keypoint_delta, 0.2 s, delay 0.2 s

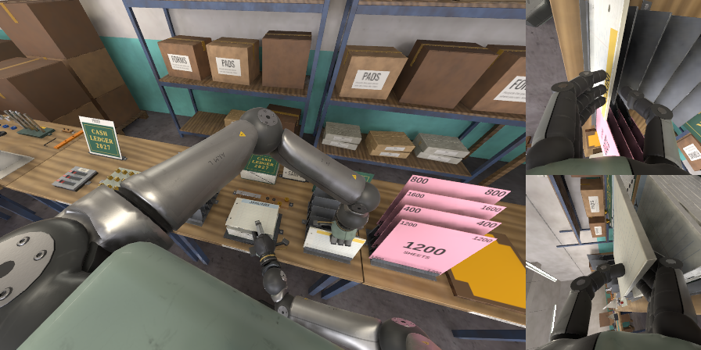R -25 689 341, -27 16 95, 7 99 -14, 0, tips 0 8 133, 23 26 146, 0 26 147, -23 26 147. L 288 645 282, 21 96 20, 17 -24 96, 20, tips 0 20 145, 23 -19 147, 0 -18 146, -23 -18 147. Base. Camera 820, 0 75 66, 100 0 0

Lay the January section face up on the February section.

R500507500500504500499495501t500510493i500489497m500489497r500489497 L500528495t500500500i500500500m500500500r500500500 B500500500
